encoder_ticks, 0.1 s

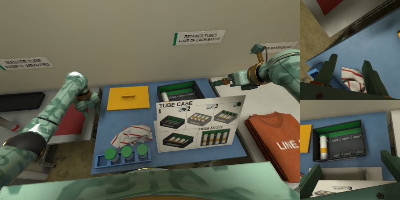R joints 7 59 -1 124 82 -91 46, 440 -360 334, 57 14 -81, 20 -98 -2, 110. L joints 36 22 -30 69 90 -136 115, 442 277 129, -27 -1 -96, 68 -71 -18, 47. Torso joints 509. Base. Camera 95 -5 717, 58 -5 -81, -8 -100 0
2129,2719,2033,3457,2983,1014,2577,110,2460,2304,1706,2834,3076,497,3352,47,509,0,0,2048

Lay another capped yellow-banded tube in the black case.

2128,2719,2034,3454,2984,1017,2572,110,2462,2302,1705,2831,3075,496,3353,47,509,-3,4,2063
